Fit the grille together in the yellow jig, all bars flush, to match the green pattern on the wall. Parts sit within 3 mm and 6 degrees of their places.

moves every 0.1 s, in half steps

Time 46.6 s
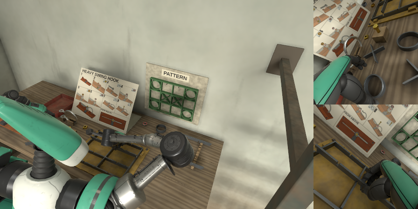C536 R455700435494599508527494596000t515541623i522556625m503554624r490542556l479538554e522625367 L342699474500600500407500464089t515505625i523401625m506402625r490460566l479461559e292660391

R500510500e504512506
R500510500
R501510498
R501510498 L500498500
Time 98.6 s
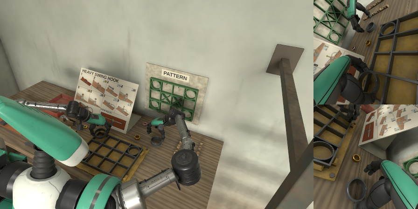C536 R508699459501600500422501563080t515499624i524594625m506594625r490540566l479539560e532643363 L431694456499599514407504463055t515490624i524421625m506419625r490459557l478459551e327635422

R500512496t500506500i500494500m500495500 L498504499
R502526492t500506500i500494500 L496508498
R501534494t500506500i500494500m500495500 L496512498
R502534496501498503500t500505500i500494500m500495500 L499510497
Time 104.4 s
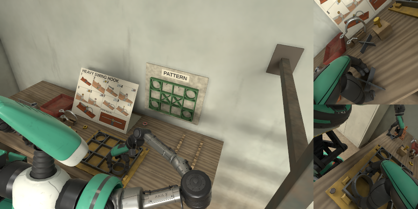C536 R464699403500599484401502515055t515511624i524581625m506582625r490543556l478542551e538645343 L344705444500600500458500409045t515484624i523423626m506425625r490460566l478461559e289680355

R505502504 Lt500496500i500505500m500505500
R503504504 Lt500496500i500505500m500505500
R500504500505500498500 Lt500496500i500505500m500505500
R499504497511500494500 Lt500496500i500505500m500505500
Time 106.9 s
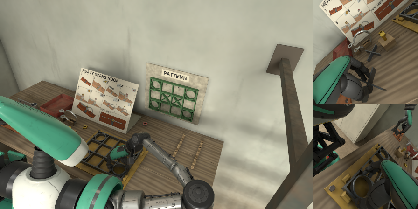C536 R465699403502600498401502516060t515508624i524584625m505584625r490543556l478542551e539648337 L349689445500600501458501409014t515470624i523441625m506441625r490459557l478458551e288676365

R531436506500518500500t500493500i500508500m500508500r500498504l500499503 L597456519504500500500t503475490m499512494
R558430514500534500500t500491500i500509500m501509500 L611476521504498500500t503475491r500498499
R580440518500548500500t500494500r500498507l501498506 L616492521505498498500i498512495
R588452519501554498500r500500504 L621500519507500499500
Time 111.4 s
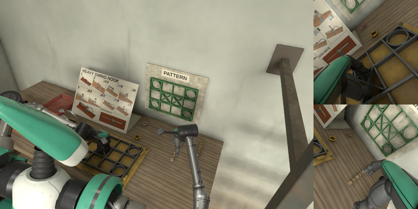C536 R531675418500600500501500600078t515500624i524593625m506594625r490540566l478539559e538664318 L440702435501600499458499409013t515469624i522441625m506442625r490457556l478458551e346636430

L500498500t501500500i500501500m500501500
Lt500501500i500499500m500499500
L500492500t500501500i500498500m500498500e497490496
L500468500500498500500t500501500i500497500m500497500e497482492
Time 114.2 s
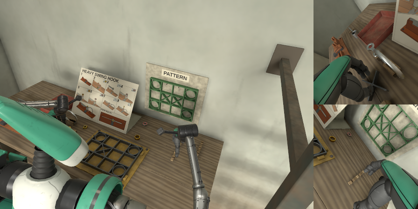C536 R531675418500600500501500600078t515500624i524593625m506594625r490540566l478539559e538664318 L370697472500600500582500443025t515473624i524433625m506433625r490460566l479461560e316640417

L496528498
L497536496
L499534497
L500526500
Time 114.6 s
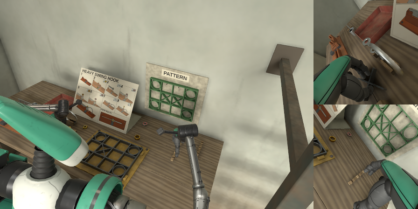C536 R531675418500600500501500600078t515500624i524593625m506594625r490540566l478539559e538664319 L369704472500600500582500443025t515473624i524433625m506433625r490460566l479461560e316642418

L500516500
L500508500
hold
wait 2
Lt500495500i500504500m500504500
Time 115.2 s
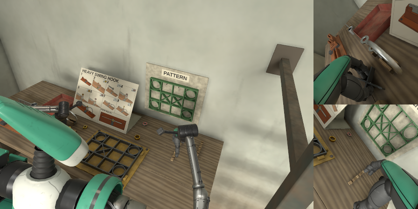C536 R531675418500600500501500600078t515500624i524593625m506594625r490540566l478539559e538664318 L369705472500600500582500443025t515473624i524433625m506433625r490460566l479461560e316643418

hold
Lt500495500i500505500m500504500
Lt500501500i500499500m500505500
Lt501495498i500502499m500502499
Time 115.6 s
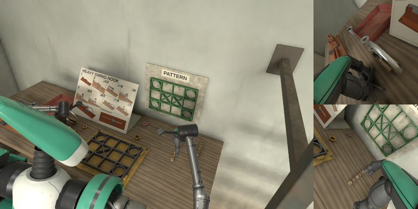C536 R531675418500600500501500600078t515500624i524593625m506594625r490540566l478539559e538664318 L369705472500600500582500443019t515470625i524436626m506438625r490460566l479461560e316643418

Lt502485495i499507497m500505497r500500498l500499498
Lt502480493i499509497m499506496r500500497l501500497
Lt502482495m499507497r500500497l501499497
Lt501484495i499508498r500500497l501499497
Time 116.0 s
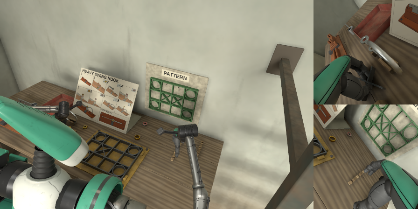C536 R531675418500600500501500600078t515500624i524593625m506594625r490540566l478539559e538664318 L369705472500600500582500443015t515467623i523437625m506438624r490460564l479461558e316643418

Lr500500497
Lr500500497l500500498
Lm500508497r500500497l500500498
hold
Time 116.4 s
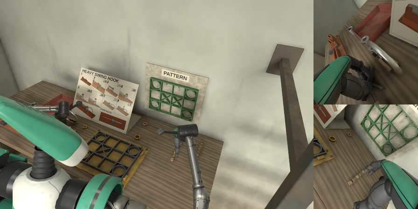C536 R531675418500600500501500600078t515500624i524593625m506594625r490540566l478539559e538664318 L369705472500600500582500443014t515467624i523437625m506438625r490460560l479460555e316643418

L501492498r500499497l500499498
L501466498499502502500
L501434498501506503500e495472487
L509402495502518501500r499499499l500499498
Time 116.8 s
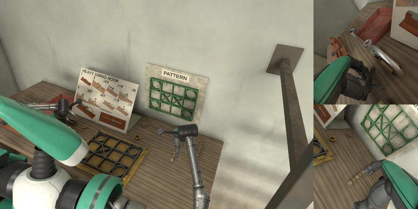C536 R531675418500600500501500600078t515500624i524593625m506594625r490540566l478539559e538664319 L369699472500600500581500442014t515467624i523438625m507438625r490459557l479459552e316641417

L523386489504528502500t502483494i499509497
L551394471503538504500t502481493i499510497m499510496r500499499
L580418456502544505500t503478491i499511496m499511495r500499499e525456498
L606456444503550504500t503477491r500498499
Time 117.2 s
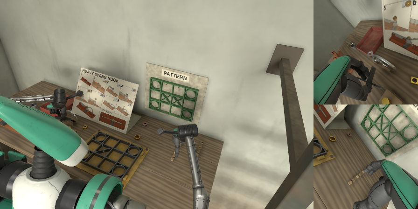C536 R531675418500600500501500600078t515500624i524593625m506594625r490540566l478539559e538664319 L379679467498600503565503424013t515467623i523438625m507439624r490458556l478458551e317634415

L620488437505552504500i498512496m498512495
L622512433505554504500e557478525
L621518435503556504500e560478524
L621518435504556502500e567480523
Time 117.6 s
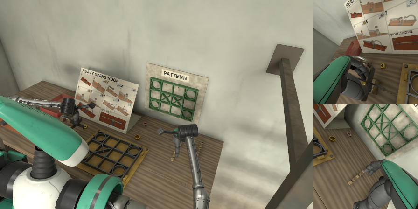C536 R531675418500600499501501600078t515500624i524593625m506594625r490540566l478539559e538664319 L403679455496600507532508406013t515467624i523438625m506439625r490457556l478458550e328628419

L622518433504556502500e571482522
L622520433504556502500e578486521
L622520433504554502500e584490519
L622520433504552502500e589494517
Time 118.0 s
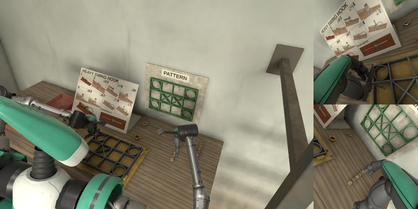C536 R531675418500600500501500600078t515500624i524593625m506594625r490540566l478539559e538664319 L427682442497599512494511401013t515467624i523438625m506439625r490457556l478458550e344624423

L621522435504548502500e593496513
L611526442502542501500e593502508
L597534448502534501500e585508507
L568542463501522498500e564514506
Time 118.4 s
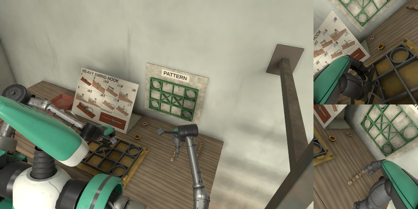C536 R531675418500600500501500600078t515500624i524593625m506594625r490540566l478539559e538664318 L450688430498599514465513407013t515467624i523438625m506439625r490457556l478458550e363624425

L541546477501514498500
L518534491
Lt502476491
hold
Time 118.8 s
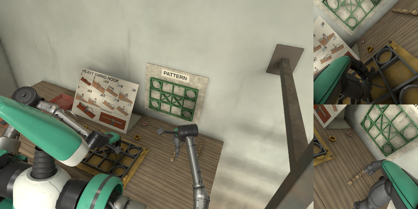C536 R531675418500600500501500600078t515500624i524593625m506594625r490540566l478539559e538664319 L455694427499599515460513409013t515467624i523438625m506439625r490457556l478458550e369627426

hold
L500500500
hold
hold
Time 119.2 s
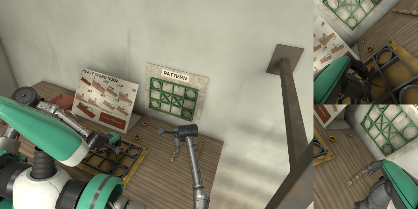C536 R531675418500600500501500600078t515500624i524593625m506594625r490540566l478539559e538664319 L455694427499599515460513409013t515467624i523438625m506439625r490457556l478458550e368627426

L499500502
hold
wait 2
L499504497501502498500
L499508497500504496500t501477491
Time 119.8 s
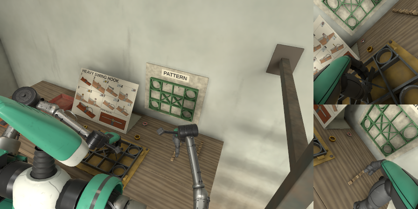C536 R531675418500600500501500600078t515500624i524593625m506594625r490540566l478539559e538664319 L455695428500599515460514410013t515467624i523438625m506439625r490457556l478458550e368627426

L499510497500504496500
L498510499
L501506498
L504504495
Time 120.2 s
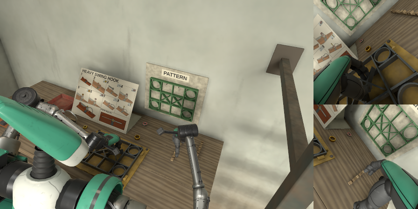C536 R531675418500600500501500600078t515500624i524593625m506594625r490540566l478539559e538664319 L455697427502599515458514410013t514467624i522438625m506439625r490457556l478458550e368628427

L504502495499500497500
L498504495498500495500
L493504497497500492500
L491504496497500492500
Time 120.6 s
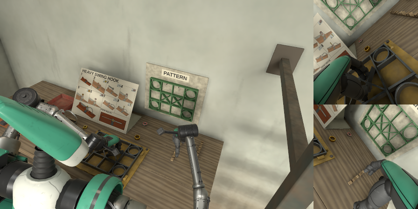C536 R531675418500600500501500600078t515500624i524593625m506594625r490540566l478539559e538664319 L456698427504599514459515410013t514467624i522438625m506439625r490457556l478458550e367629428

L496504498494500495500
L499506502490500502500
L503508504486502507500
L504510506482502509500
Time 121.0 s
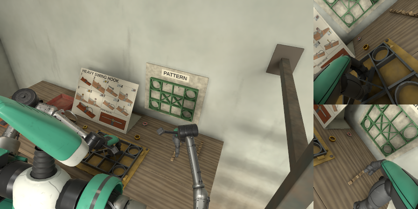C536 R531675418500600500501500600078t515500624i524593625m506594625r490540566l478539559e538664319 L455699427506599509459511409013t514466624i522438625m506439625r490457556l478458550e365631429

L502512505484500506500
L500512504e502504501
L501508503497500501500
hold
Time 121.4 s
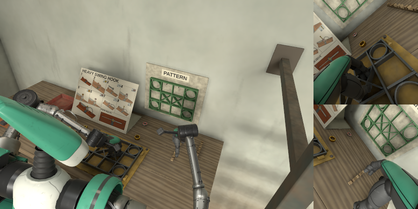C536 R531675418500600500501500600078t515500624i524593625m506594625r490540566l478539559e539664319 L456702427502600500458501409013t514467624i522438625m506439625r490457556l478458550e365633429

hold
hold
Lt501482494i500509498m500509496
L498498499t500494498i500503499m500503498
Lt500501500i500499500m500499500
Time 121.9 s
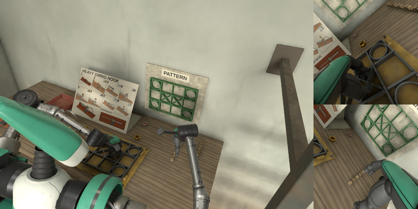C536 R531675418500600500501500600078t515500624i524593625m506594625r490540566l478539559e539664319 L455702427502600500458501409014t514467624i523438625m506439625r490457556l478458550e365633429

L500494500t500501500
L500480500t500501500i500498500m500498500
L500464500t500502500i500497500m500497500
L500450500i500497500
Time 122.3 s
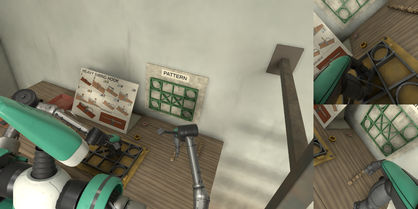C536 R531675418500600500501500600078t515500624i524593625m506594625r490540566l478539559e539664319 L455698427502600500458501409019t514470624i523436625m506436625r490457556l478458550e364631429

L501450498t500503500m500498500r500501501l500501501
L500466500t501502500i501500500r500501502l501503503
Lt501502500i501500500m500499500r500502506l500501504
Lr500501504l500501503
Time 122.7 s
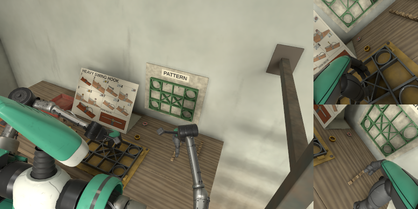C536 R531675418500600500501500600078t515500624i524593625m506594625r490540566l478539559e539664319 L456692427502600500458501409024t514472624i523434625m506434625r490458558l478460553e363629428

Lr500501506l500500506
Li500499500r500501505l501501504
L489494508t500506500i500493500m500493500r500502503l501500504
L471484524t500512500i500488500m500488500r500500502e461496499
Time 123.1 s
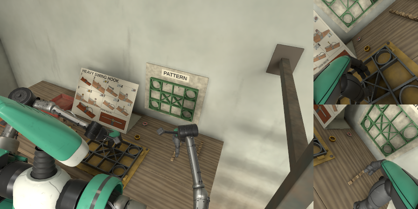C536 R531675418500600500501500600078t515500624i524593625m506594625r490540566l478539559e539664319 L455692427502600500458501409025t515473624i523433625m506434625r490460565l479461558e362629428

L446472543500504500500t500516500i500484500m500484500r500500501l500500501e429496495
L429468557500508500500t500518500i500483500m500483500e404502493
L415468568499514502500t500516500i500484500m500484500
L409464577499516502500i500490500
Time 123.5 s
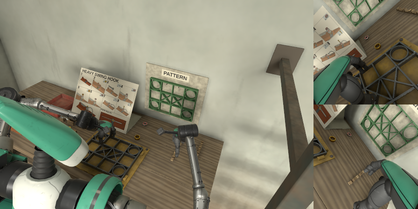C536 R531675418500600500501500600078t515500624i524593625m506594625r490540566l478539559e538664318 L442686438502600500453501411068t515494624i524411625m506412625r490460566l478461559e345630427

L406464577499518502500
L405464579500520500500e400532468
L406464577499522502500e411528465
L406464577501522503500e426528465
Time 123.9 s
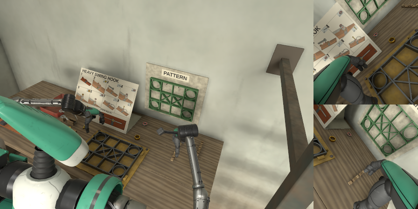C536 R531675418500600500501500600078t515500624i524593625m506594625r490540566l478539559e538664319 L423679454501600499442500419078t515499624i524407625m506407625r490460566l478461559e324637421

L408462578502520501500e440524467
L407466580501520503500
L411470577499518502500
L417482569499514502500
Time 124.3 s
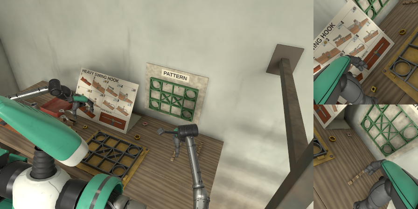C536 R531675418500600500501500600078t515500624i524593625m506594625r490540566l478539559e538664318 L404672470500600499431500427078t515500624i524407625m506407625r490460566l478461559e313642416

L432500554502510501500
L454522536502508501500
L475528519
hold
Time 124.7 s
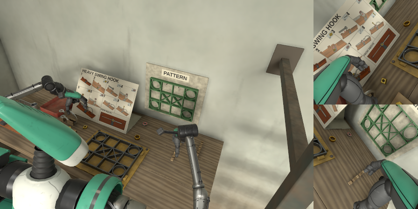C536 R531675418500600500501500600078t515500624i524593625m506594625r490540566l478539559e538664318 L394675478500600500427500432078t515500624i524407625m506407625r490460566l478461559e310646414

L499504502
L501500498
hold
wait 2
L500498500
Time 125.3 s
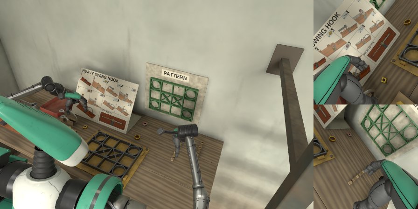C536 R531675418500600500501500600078t515500624i524593625m506594625r490540566l478539559e538664319 L393675478500600500427500431078t515500624i524407625m506407625r490460566l478461559e310646414

L500496500
hold
hold
hold
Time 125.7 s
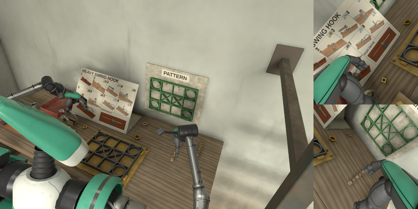C536 R531675418500600500501500600078t515500624i524593625m506594625r490540566l478539559e538664319 L393675478500600500427500431078t515500624i524407625m506407625r490460566l478461559e310646414

hold
hold
hold
hold
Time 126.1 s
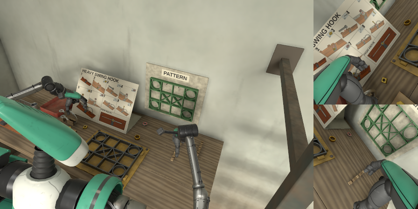C536 R531675418500600500501500600078t515500624i524593625m506594625r490540566l478539559e538664319 L393675478500600500427500431078t515500624i524407625m506407625r490460566l478461559e310646414

hold
hold
hold
hold
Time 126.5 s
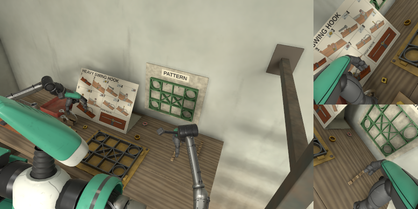C536 R531675418500600500501500600078t515500624i524593625m506594625r490540566l478539559e538664319 L393675478500600500427500431078t515500624i524407625m506407625r490460566l478461559e310646414

done
